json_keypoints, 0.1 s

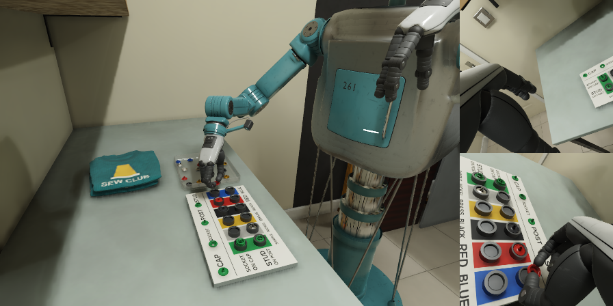R 532 -135 39, -4 13 -99, 86 51 3, 5, tips 18 32 106, 18 59 108, 6 44 69. L 398 222 349, 0 0 -100, -100 0 0, 96, tips 15 12 123, 21 -106 124, 4 -106 125. Base. Camera 866 431 429, -51 -76 -41, -83 56 0
{"right": {"points": [536.5, -151.0, 158.0, 520.8, -141.3, 38.7, 542.2, -128.7, 39.5], "thumb": [17.6, 31.6, 106.3], "index": [18.2, 59.1, 107.9], "middle": [6.0, 43.8, 68.7]}, "left": {"points": [398.1, 221.6, 469.5, 340.1, 221.7, 349.5, 456.1, 221.7, 349.5], "thumb": [15.2, 12.0, 123.1], "index": [21.2, -105.7, 124.2], "middle": [4.1, -106.2, 125.3]}, "base": [0.0, 0.0, 0.000]}

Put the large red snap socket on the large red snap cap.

{"right": {"points": [549.4, -118.7, 155.2, 534.5, -107.8, 36.1, 553.1, -96.1, 36.9], "thumb": [17.3, 32.0, 105.7], "index": [18.3, 55.9, 106.5], "middle": [5.9, 43.7, 68.8]}, "left": {"points": [398.0, 221.6, 469.5, 340.0, 221.6, 349.5, 456.0, 221.6, 349.5]}, "base": [-0.1, 0.0, 0.000]}
